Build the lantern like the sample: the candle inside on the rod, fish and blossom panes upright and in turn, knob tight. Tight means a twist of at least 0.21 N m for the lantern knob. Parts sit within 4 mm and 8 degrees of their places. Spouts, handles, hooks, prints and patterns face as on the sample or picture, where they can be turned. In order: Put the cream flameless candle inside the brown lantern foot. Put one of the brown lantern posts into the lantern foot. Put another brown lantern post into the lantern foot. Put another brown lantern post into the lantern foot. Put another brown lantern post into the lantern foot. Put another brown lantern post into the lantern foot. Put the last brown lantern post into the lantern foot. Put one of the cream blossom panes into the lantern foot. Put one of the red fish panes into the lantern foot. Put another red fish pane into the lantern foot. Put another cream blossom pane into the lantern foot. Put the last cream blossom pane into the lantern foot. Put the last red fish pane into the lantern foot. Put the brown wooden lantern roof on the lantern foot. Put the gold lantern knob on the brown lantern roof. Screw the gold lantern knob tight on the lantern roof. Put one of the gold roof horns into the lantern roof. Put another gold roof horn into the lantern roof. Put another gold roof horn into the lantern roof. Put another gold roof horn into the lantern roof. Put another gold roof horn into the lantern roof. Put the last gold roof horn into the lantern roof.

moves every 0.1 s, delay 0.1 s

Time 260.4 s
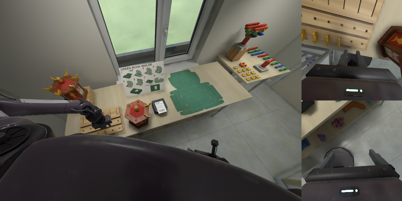C559 R576677264507594533597500478110e552595164 L419691306500600500592500540026e380563280

L475530492501507500500
L488527496e509513514
L497523498500501500500
L500519501
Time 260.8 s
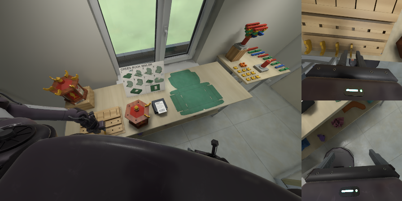C559 R576677264507594533597500478110e552595164 L407705303500600500595500530026e382567282

L501518498
L501518499
L501517499
L501514499
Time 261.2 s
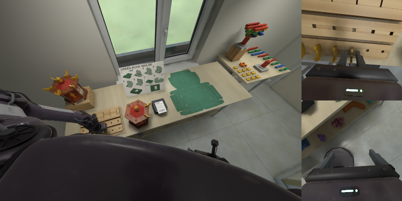C559 R576677264507594533597500478110e552595164 L407714303500600500595500530026e386573287

L501508499
hold
hold
hold
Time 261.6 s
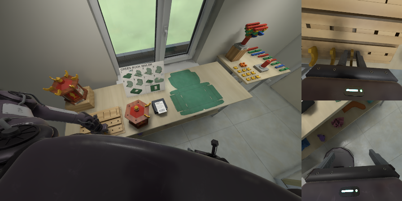C559 R576677264507594533597500478110e552595163 L407718303500600500595500530026e388577288

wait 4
L501498499500500500474
hold
hold
hold
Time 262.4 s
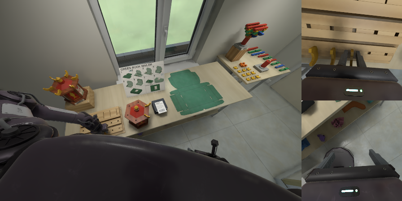C559 R576677264507594533597500478110e552595164 L407718303500600500595500530026e388576288

hold
hold
hold
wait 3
L501489499
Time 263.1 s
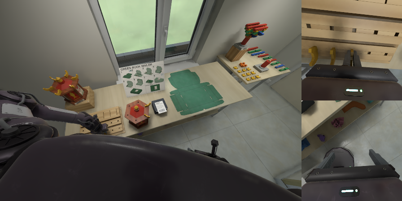C559 R576677264507594533597500478110e552595164 L407718303500600500595500530007e388576288

L501477499e487485487
L502464501500498500500
L504454501500496500500
L510451506500489500500
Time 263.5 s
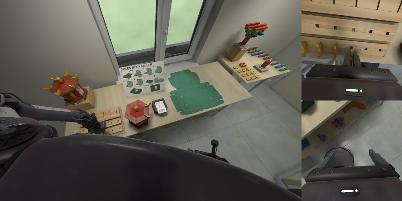C559 R576677263507594533597500478110e552595163 L408706303500600500595500532007e383570283

L515454510500482500500
L521461515499477500500
L525469518499472500500
L527476520500469500500
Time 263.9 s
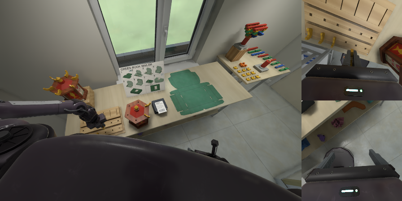C559 R576677264507594533597500478110e552595164 L415687309500600500582500558007e378561276

L527482520500469500500
L528487520499469500500
L528490520500469500500
L527492519500469501500
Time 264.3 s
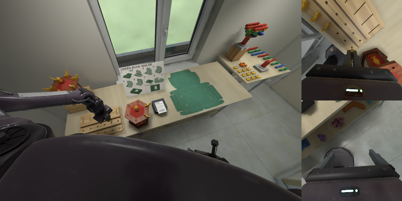C559 R576677264507594533597500478110e552595164 L427680318500600500546500589007e381563282

L527493519500469500500e515506524
L528493519500469500500e516506524
L527493520500468500500
L527494519500468500500
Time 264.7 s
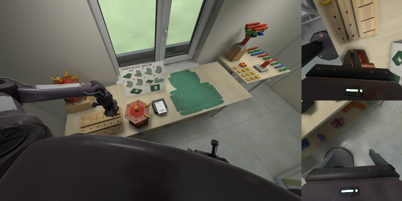C559 R575678263507594533597500478110e552595163 L439677327500600500501500600007e387566291

L527493519500469500500
L527493519500469500500
L527493519500469500500
L527493519500469500500e522505520
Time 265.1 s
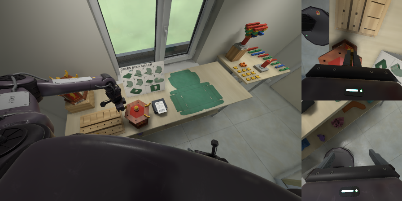C559 R575677263507594533597500478110e552594163 L449675335500600500460500592007e394570300

L528493519500469500500e524503521
L527494520500469500500e524503519
L527494519500468500500e525507516
L527494519501468500500e525508514
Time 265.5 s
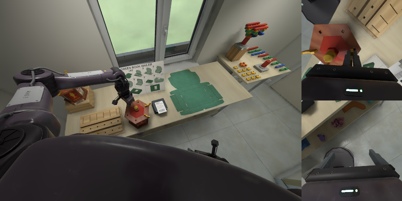C559 R575677263507594533597500478110e551594163 L462672345500600499419500558007e404572308

L526496518501470500500
L524498517500472500500
L520501514500476500500
L514504510500484500500
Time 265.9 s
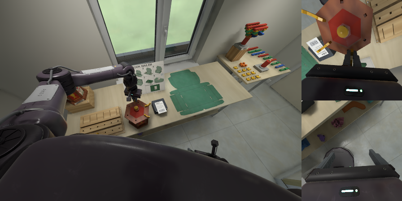C559 R575678263507594533597500478110e551594163 L473671353500600500402500517007e415576314

L508507505501491500500
L503511502501495500500
L500513500
L500508499
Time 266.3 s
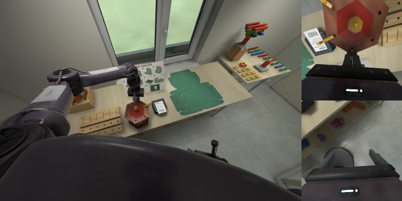C559 R575678263507594533597500478110e551594163 L476675355500600500400500504007e421579315

L500502499
hold
L500499499
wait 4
L500500499
L500501499
L500501499
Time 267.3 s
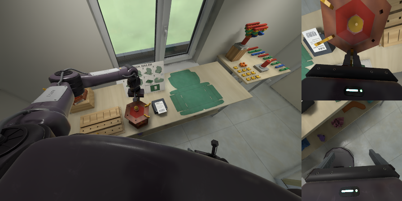C559 R575678263507594533597500478110e551594163 L476677355500600500400500504007e421580315

L500501499
L500502499
L500503499
L500504499
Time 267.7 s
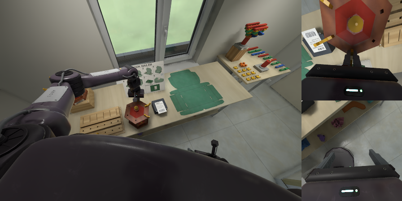C559 R575678263507594533597500478110e551594163 L476678355500600500400500504007e422580315

L500505499
L500505499
L499505499
L499506499
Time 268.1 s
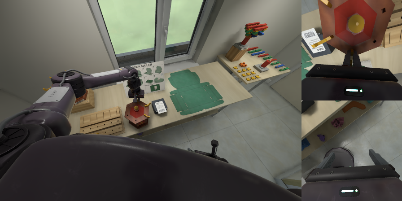C559 R575678263507594533597500478110e551594163 L476680356500600500400500504007e422581315

L500507499
L500508499
L500508499
L500500500
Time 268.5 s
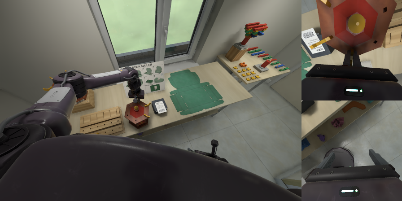C559 R575678264507594533597500478110e551595164 L476681356500600500400500504007e423582315

L500500499
hold
hold
hold
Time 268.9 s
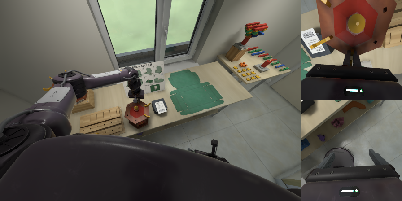C559 R575678263507594533597500478110e551595163 L476681355500600500400500504007e423582315

hold
L500500499500500500519
hold
hold
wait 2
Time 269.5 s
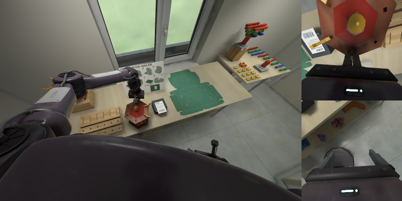C559 R575678263507594533597500478110e551594163 L476681356500600500400500504009e423582315

hold
hold
hold
hold
L499488499
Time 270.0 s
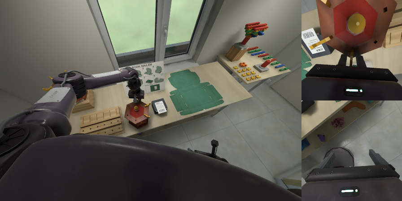C559 R575677263507594533597500478110e551594163 L476681355500600500400500504026e423582315

L499478499
L500475499
L499477498
L494484495
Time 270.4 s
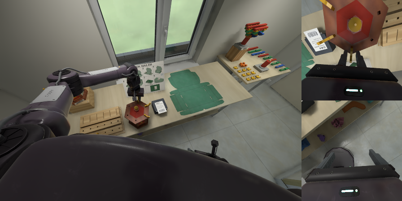C559 R575678263507594533597500478110e551594163 L476673355500600500400500504026e420579315

L488493490500499500500
L476501482500497500500
L465506475500495500500
L457510470500495500500
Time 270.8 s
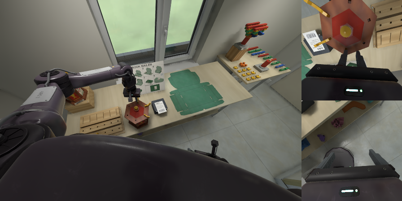C559 R575678263507594533597500478110e551594163 L468671350500600500400500501026e413577312

L454513468500495500500e462493473
L453515466500494500500
L454515466500494500500
L453516466500494500500
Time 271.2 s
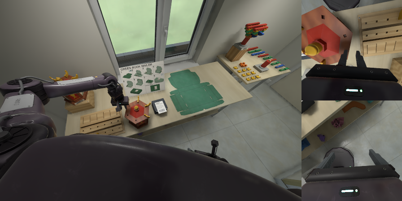C559 R575677263507594533597500478110e552594163 L448677336500600501400500493026e396575300

L453516467500494500500
L453516466499495500500
L454516467500495500500
L455518467500494500500
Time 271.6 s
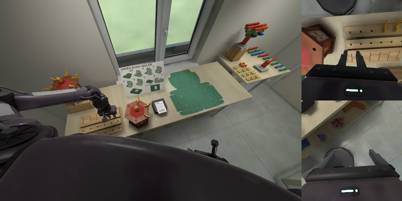C559 R575677263507594533597500478110e552595163 L430683324500600500401500485026e384569285

L455519467500494500500
L455520468500495500500
L456521468500495500500
L460523471500495500500
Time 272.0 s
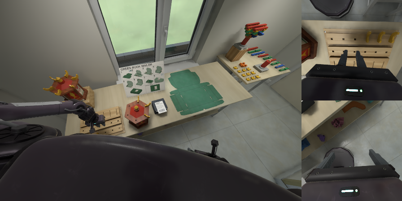C559 R576677264507594533597500478110e552595164 L407693308500600500403500476026e378564275

L466524475500496500500
L477524483500497500500
L489522491
L497519497
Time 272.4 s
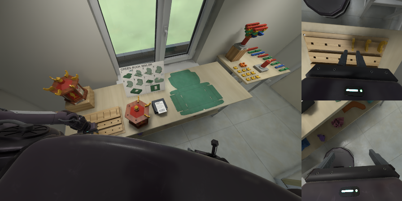C559 R576677264507594533597500478110e552595164 L394704299500600499404500470026e378565274

L500518498
L501518499e507514509
L501518499
L501516501
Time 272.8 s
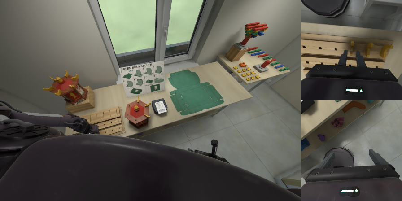C559 R576678264507594533597500478110e552595164 L393713298500600499404500470026e380571276

L500514498
L501508499
hold
hold
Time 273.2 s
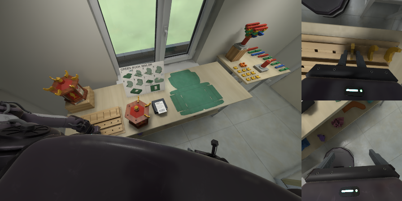C559 R576678264507594533597500478110e552595164 L394718298500600499404500470026e383576278

hold
L500499500500500500474
hold
hold
hold
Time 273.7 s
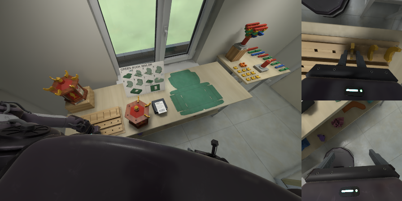C559 R576678264507594533597500478110e552595164 L393718299500600499404500470024e383577279

hold
hold
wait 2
L501489499
L501479499
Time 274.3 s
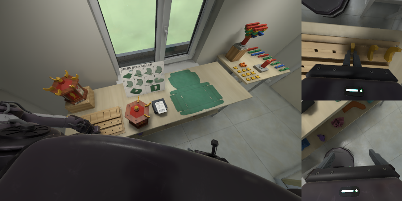C559 R576678264507594533597500478110e552595164 L394718299500600499404500470007e383577279

L503470499
L508465500501501500500
L519463503500502500500
L532463506500504500500
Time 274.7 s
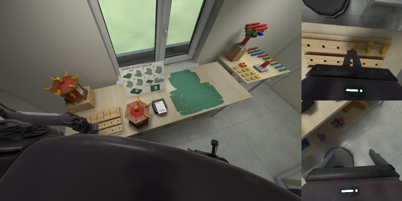C559 R576678264507594533597500478110e552595164 L395706299500600500404500471007e379567275

L543466509500505500500
L550470510499506500500
L554475511499507500500
L555478511500507500500
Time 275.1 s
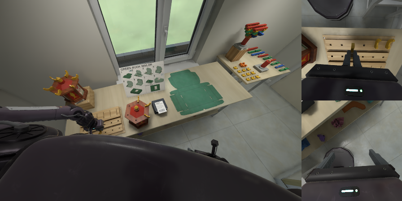C559 R576678264507594533597500478110e552595164 L412691303500600500402500478007e377562273

L556480511500507500500
L557481511500507500500e516518528
L557482511500507500500
L557482512500507500500
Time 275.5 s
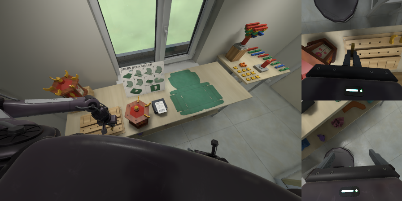C559 R576678264507594533597500478110e552595164 L437683307500600499401500489007e382568282

L557482510500507500500
L556483510500506500500
L550487509500506500500e537515533
L541492507500505501500
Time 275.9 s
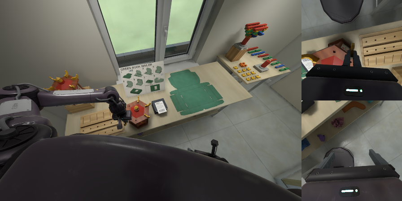C559 R575678264507594533597500478110e552595163 L461675313500600500400500499007e395578297

L526498504500503500500
L514503502
L506509500500501500500
L501513499
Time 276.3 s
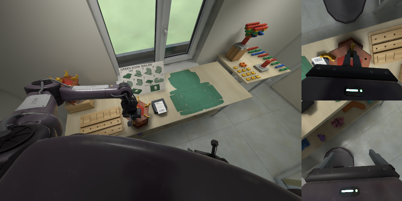C559 R575678263507594533597500478110e551595163 L473673315500600499400500504007e404582304

L500509499
hold
hold
hold
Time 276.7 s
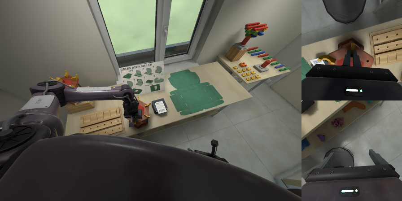C559 R575678263507594533597500478110e551595163 L474678315499600499400499505007e406583305

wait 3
L499500499
hold
L499501499
L500502499
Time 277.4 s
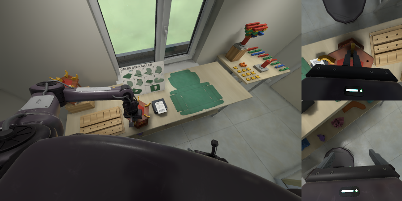C559 R575678263507594533597500478110e551595163 L474678315499600499400500505007e406583304

L500503499
L500503499
L500504499
L500505499
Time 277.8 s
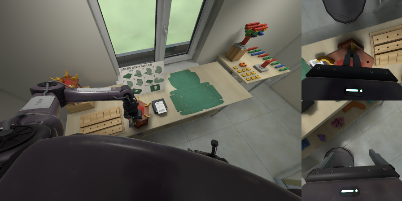C559 R575678263507594533597500478110e551595163 L474679315499600499400500505007e406584304

L499505499
L499505499
L499506499
L499507499
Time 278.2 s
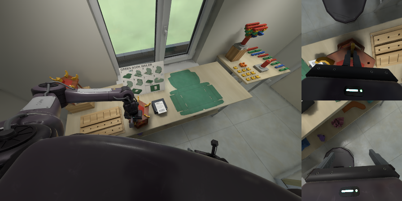C559 R575678264507594533597500478110e551595164 L474681316500600500400500505007e406585304

L499507499
L500500499
hold
hold
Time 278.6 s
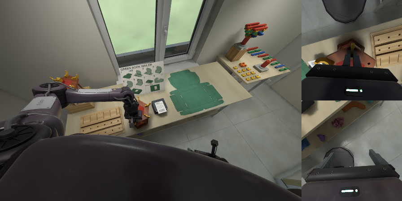C559 R575678264507594533597500478110e551595164 L474682316499600499400499505007e407585304

L499500499
hold
hold
L499500499500500500519
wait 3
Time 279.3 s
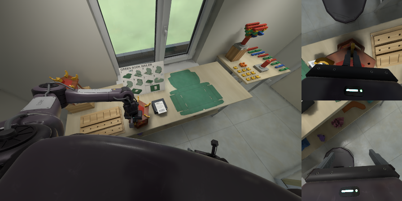C559 R575678263507594533597500478110e551595163 L474682315500600499400500505007e406585304

hold
hold
hold
hold
L500487499
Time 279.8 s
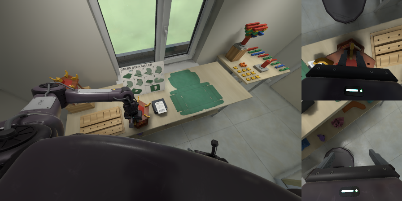C559 R575678263507594533597500478110e552595163 L474682315500600499400500505026e406585304

L500476499
L500473499
L498476498
L490484497500499500500
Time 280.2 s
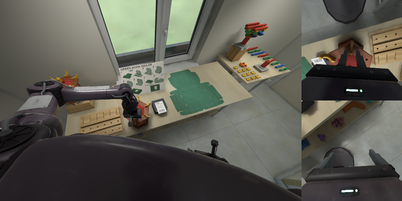C559 R575678263507594533597500478110e551595163 L474674315500600500400500505026e405582304

L480493495500497500500
L464503491500496500500
L451510488500495500500
L445515486500494500500
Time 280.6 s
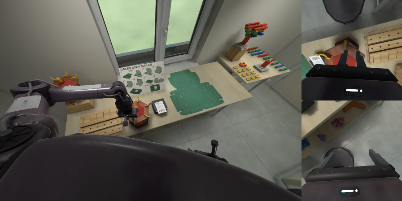C559 R575678263507594533597500478110e551595163 L467670314500600500400500502026e396578299

L442518485500494500500
L442519486500494500500
L443520487500494500500
L444520486501494500500
